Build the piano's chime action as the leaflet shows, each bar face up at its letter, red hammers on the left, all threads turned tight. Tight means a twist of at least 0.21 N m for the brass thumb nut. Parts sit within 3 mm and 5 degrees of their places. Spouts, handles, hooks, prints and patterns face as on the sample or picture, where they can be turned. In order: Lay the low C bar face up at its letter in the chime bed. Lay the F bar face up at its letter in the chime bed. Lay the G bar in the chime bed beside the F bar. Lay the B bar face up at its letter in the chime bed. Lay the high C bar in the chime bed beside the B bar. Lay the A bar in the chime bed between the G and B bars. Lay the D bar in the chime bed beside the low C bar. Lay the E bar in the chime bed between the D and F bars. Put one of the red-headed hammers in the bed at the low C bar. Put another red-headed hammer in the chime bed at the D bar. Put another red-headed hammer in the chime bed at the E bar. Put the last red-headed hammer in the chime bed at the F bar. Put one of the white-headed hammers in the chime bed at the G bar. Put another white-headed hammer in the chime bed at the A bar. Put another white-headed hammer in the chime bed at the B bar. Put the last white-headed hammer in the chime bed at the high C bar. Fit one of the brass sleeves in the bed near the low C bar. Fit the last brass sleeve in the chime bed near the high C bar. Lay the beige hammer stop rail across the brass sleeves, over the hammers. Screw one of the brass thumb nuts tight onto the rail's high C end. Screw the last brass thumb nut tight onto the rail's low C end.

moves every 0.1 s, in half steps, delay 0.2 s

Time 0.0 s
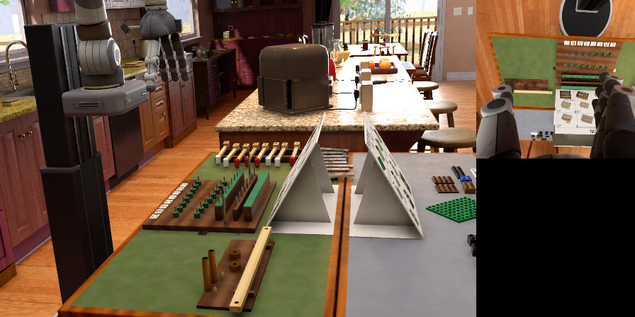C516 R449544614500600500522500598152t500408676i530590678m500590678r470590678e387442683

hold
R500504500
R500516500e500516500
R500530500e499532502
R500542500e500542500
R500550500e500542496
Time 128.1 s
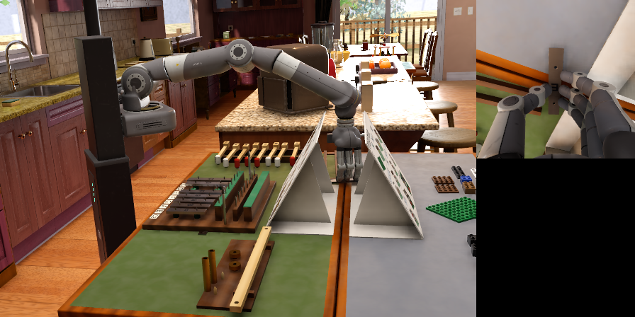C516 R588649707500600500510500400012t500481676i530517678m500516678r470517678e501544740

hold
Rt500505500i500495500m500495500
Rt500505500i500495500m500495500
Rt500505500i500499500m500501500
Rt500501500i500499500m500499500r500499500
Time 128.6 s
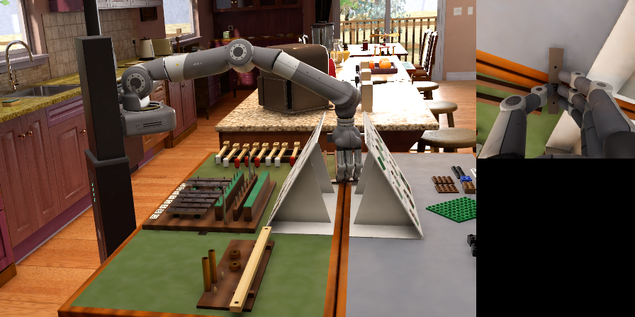C516 R588648707501600500510500400005t500485676i530513678m500513678r470517678e501544740

R500504500t500505498i500497499m500497499r500497499
Rt500510495i500493497m500493497r500494498
Rt500514493i500491496m500491496r500493497
hold
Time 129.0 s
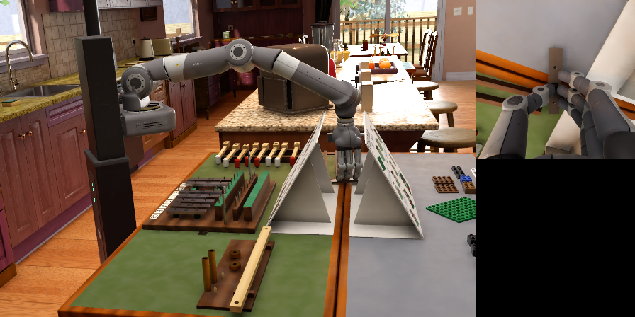C516 R588648707501600500510500400003t500487676i530513679m500513679r470515678e501544740

hold
Rr500495498
hold
R500502500
hold
R500500500
R497498501
R499494502
R500486500
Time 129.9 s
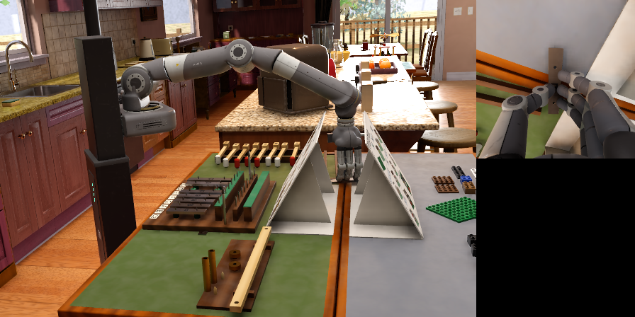C516 R588648707501600500510500400003t500487676i530512679m500513678r470514677e501544739

R500476500
R500472500
R500476500
R500484500
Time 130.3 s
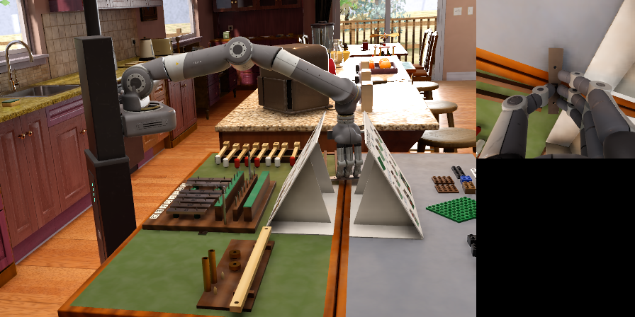C516 R588645707501600500510500400003t500487676i530512679m500513678r470514677e501542740

R498492499
R498498499
hold
hold
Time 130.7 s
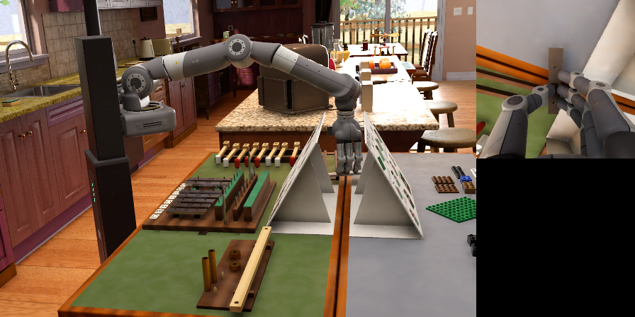C516 R588642707501600500510500400003t500487676i530512679m500513678r470514677e501540740

R500486500
R500470504500498500500
R494450519500490500500
R488438537500482500500
R483436555500472500500
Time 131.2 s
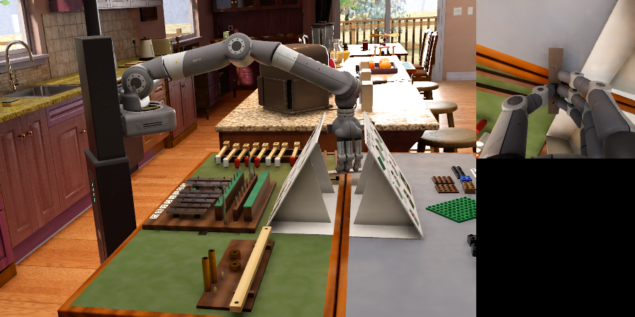C516 R588639707500600500511500401003t500487676i530512679m500513678r470514677e500538740

R478446563499466502500
R476458562499464502500
R475464557499462502500
R472468553501462503500
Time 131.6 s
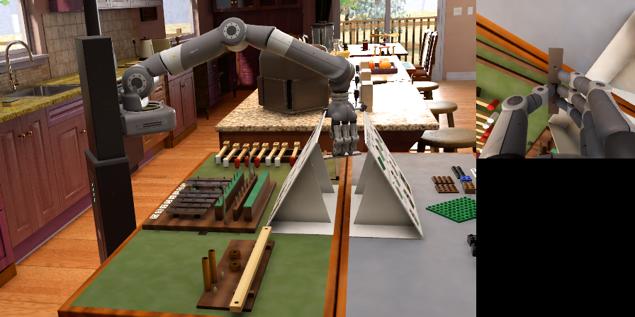C516 R584626718501600500530500404003t500487676i530512679m500513678r470514677e496524747

R472472551502464501500
R468476544500464500500
R466476540500464500500
R464478535501464503500
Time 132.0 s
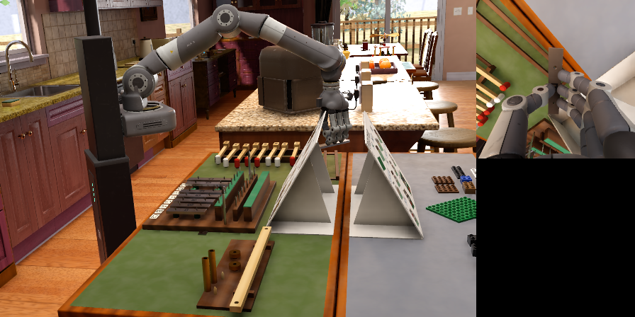C516 R579620730500600500555500417003t500487676i530512679m500513678r470514677e490512753

R464480530501464503500
R462482527500464500500
R458482525500464500500
R457482519499464502500
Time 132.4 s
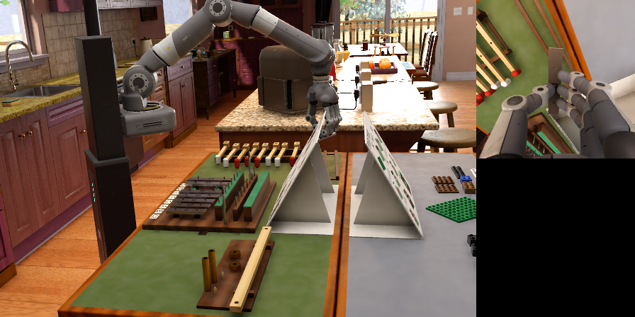C516 R570615738500600500579500438003t500487676i530512679m500513678r470514677e481500756

R457484515501464503500
R453486510502464501500
R451486505500464500500
R449486501499464502500
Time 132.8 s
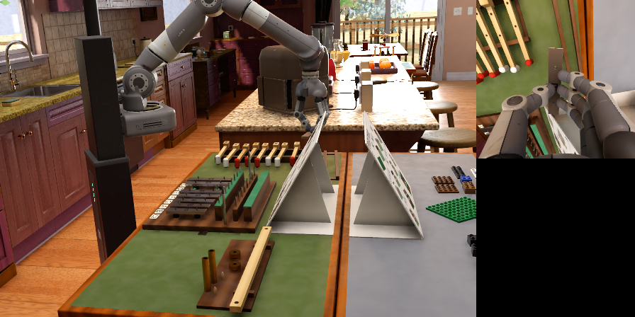C516 R560611742500600500593500462003t500487676i530512679m500513678r470514677e474492755

R448488498501464503500
R447488493502464501500
R445488487500464500500
R443490484499464502500
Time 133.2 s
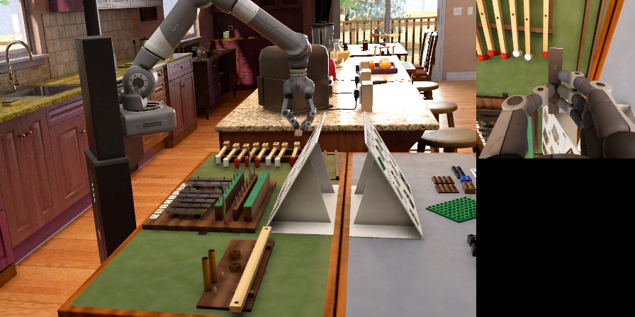C516 R549608742500600500599500490003t500487676i530512679m500513678r470514677e465485753

R441490483499464502500
R439492477500464500500
R436492471500464500500
R436492466501464503500
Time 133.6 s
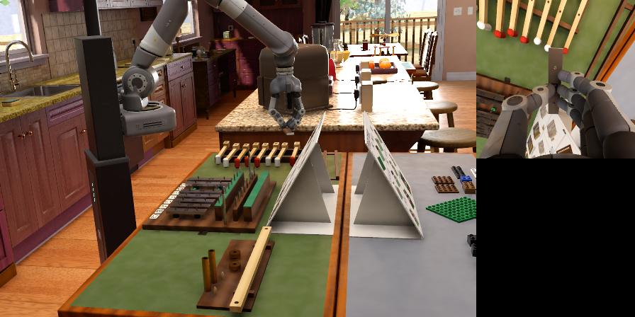C516 R538606739500600500599500514003t500487676i530512679m500513678r470514677e458480750

R436494464501464503500
R431496459499464502500
R429496455500464500500
R428498453500464500500
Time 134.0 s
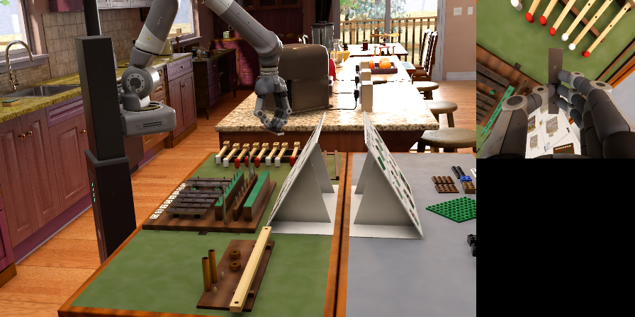C516 R524605732500600500591500541003t500487676i530512679m500513678r470514677e447474747

R427500447499464502500
R425502442499464502500
R422502438499464502500
R423506433499464502500
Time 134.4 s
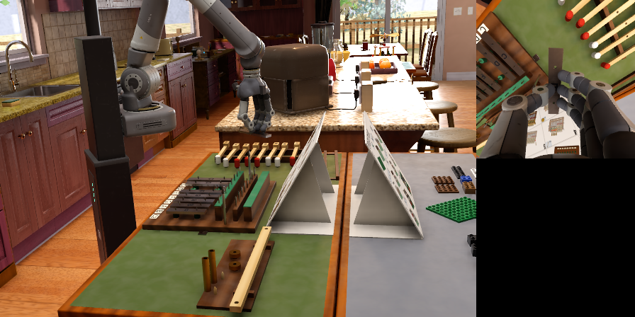C516 R506605720501600500574499567003t500487676i530512679m500513678r470514677e434469743

R422508431499464502500
R420512430499464502500
R423516429499466502500
R426526428499468502500
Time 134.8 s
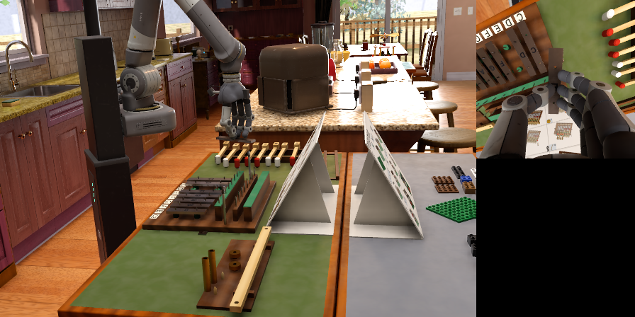C516 R491606707501600500556500583003t500487676i530512679m500513678r470514677e428468742

R429534430499470502500
R437548437500474500500
R445560446500478500500
R463568463499486502500
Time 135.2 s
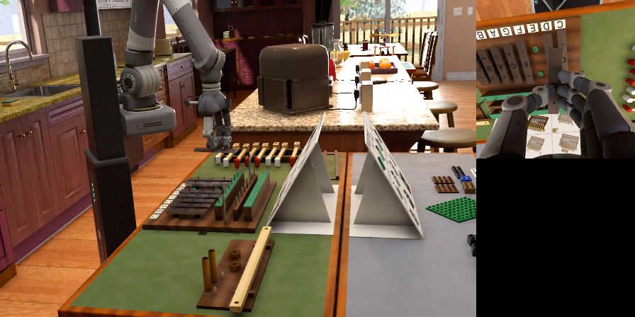C516 R472613690500600500531500595003t500487676i530512679m500513678r470514677e428469734

R481566480497492501500
R494558494
R498546499
R500530500
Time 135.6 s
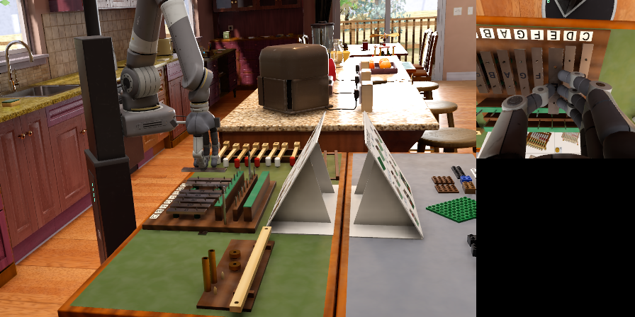C516 R465628683500600501522499598003t500487676i530512679m500513678r470514677e436474723

R500516500500500500500
R500506500
hold
hold
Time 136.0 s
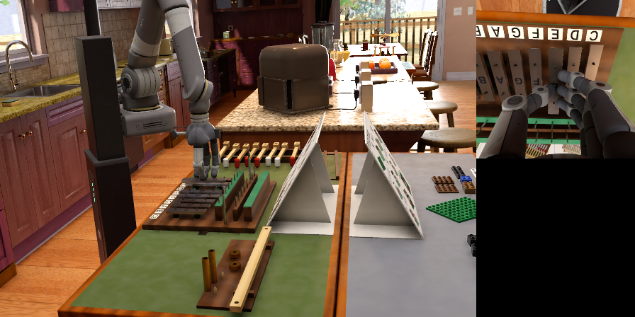C516 R465634683500600500522500598003t500487676i530512679m500513678r470514677e439477720

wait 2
R501506498
R502512497500498500500
R501514498
R500516500
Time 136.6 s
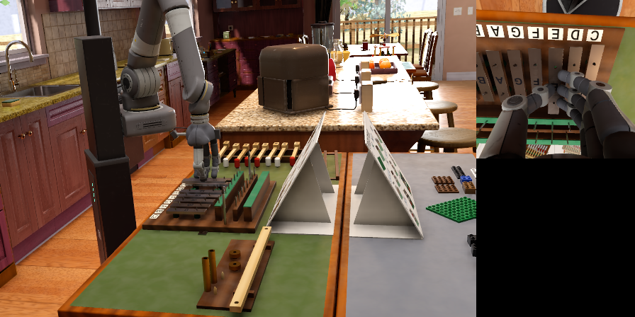C516 R465634683500600500522500598003t500487676i530512679m500513678r470514677e440477719

R500518500
R500518500
R500512500
R500508500
